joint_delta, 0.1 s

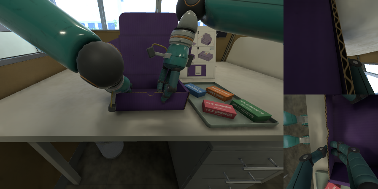R joints 75 43 -49 99 83 -95 65, 445 -70 56, -21 22 -95, 98 4 -21, 0, tips 0 -9 145, 12 5 145, -12 6 145. L joints 104 40 -110 116 23 -86 28, 535 90 33, 78 11 -62, -2 99 15, 6, tips 0 8 145, 12 -16 146, -12 -13 145. Torso joints 420. Base. Head 0 32. Camera 192 -1 222, 85 0 -53, 0 -100 0

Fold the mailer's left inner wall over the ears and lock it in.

R499499499495500501496500t500524487i500482491m500482491 L499498500498499499500494t500492496i500506498m500505498 B498501500
